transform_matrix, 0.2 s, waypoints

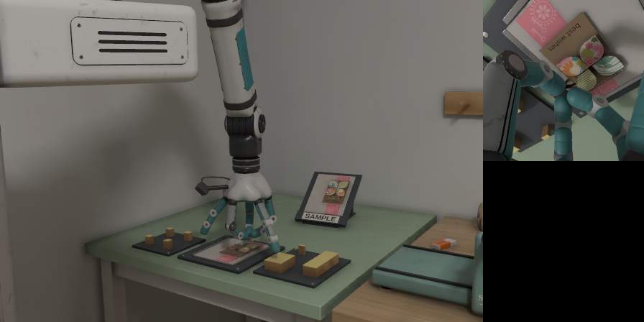R 535 289 45, 0 0 -100, 98 18 0, 7, tips 0 -11 133, 102 -33 138, 7 10 133, -7 10 133, -101 -33 138. Base. Camera -152 -584 404, 60 78 -17, 79 -61 -2
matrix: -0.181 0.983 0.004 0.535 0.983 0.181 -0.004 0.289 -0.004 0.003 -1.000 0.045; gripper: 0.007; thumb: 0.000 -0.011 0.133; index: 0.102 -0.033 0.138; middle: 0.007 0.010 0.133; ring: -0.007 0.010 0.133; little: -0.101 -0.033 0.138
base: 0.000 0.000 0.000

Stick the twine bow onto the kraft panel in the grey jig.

matrix: -0.181 0.983 -0.001 0.513 0.983 0.181 -0.001 0.305 -0.001 -0.001 -1.000 0.036; gripper: 0.000; thumb: 0.000 -0.008 0.131; middle: 0.005 0.007 0.131; ring: -0.006 0.008 0.131
